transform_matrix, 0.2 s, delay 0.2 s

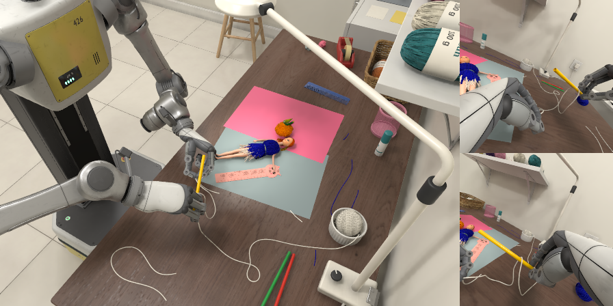R 620 -186 127, 24 34 -91, 92 23 33, 3, tips 17 41 134, 25 60 135, 6 61 135, -11 56 132. L 549 -69 60, 29 -81 -50, -94 -34 0, 0, tips 19 -46 122, 20 -56 122, 7 -48 68, -11 -47 60. Camera 904 -530 833, -31 58 -76, 88 48 0
right matrix: -0.325 0.915 0.238 0.620 0.909 0.233 0.344 -0.186 0.260 0.329 -0.908 0.127; gripper: 0.003; thumb: 0.017 0.041 0.134; index: 0.025 0.060 0.135; middle: 0.006 0.061 0.135; ring: -0.011 0.056 0.132
left matrix: 0.173 -0.940 0.295 0.549 -0.471 -0.342 -0.813 -0.069 0.865 0.002 -0.502 0.060; gripper: 0.000; thumb: 0.019 -0.046 0.122; index: 0.020 -0.056 0.122; middle: 0.007 -0.048 0.068; ring: -0.011 -0.047 0.060

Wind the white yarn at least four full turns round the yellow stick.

right matrix: -0.325 0.915 0.238 0.620 0.909 0.233 0.345 -0.186 0.260 0.329 -0.908 0.127; gripper: 0.000; thumb: 0.012 0.055 0.129; index: 0.024 0.052 0.132; middle: 0.006 0.055 0.132
left matrix: 0.173 -0.940 0.295 0.509 -0.471 -0.342 -0.813 -0.097 0.865 0.002 -0.502 0.081; thumb: 0.022 -0.069 0.109; index: 0.025 -0.035 0.108; ring: -0.011 -0.046 0.060
